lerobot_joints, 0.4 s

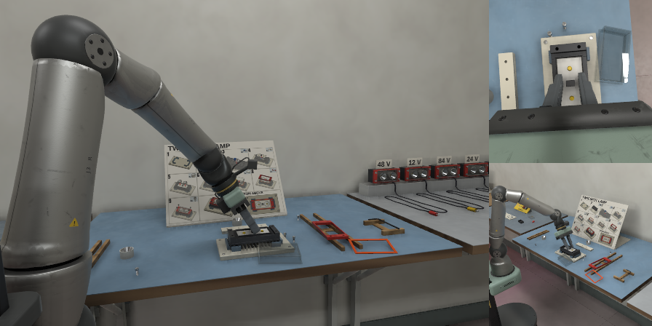R joints 36 7 1 117 -38 43 -100, 372 -342 59, 1 -51 -86, -100 -1 0, 24. Torso joints 280. Base. Camera -323 -203 318, 98 -17 -13, -17 -98 -3
{"j1.pos": 35.9, "j2.pos": 7.0, "j3.pos": 1.4, "j4.pos": 117.4, "j5.pos": -37.7, "j6.pos": 43.3, "j7.pos": -100.0, "grip.pos": 22, "t1.pos": 280.4, "forward.pos": 0.0, "left.pos": 0.0, "turn_left.pos": 0.0}

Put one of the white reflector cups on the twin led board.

{"j1.pos": 35.8, "j2.pos": 5.2, "j3.pos": 1.7, "j4.pos": 115.8, "j5.pos": -35.6, "j6.pos": 46.3, "j7.pos": -102.7, "grip.pos": 37, "t1.pos": 280.3, "forward.pos": 0.0, "left.pos": 0.0, "turn_left.pos": 0.0}
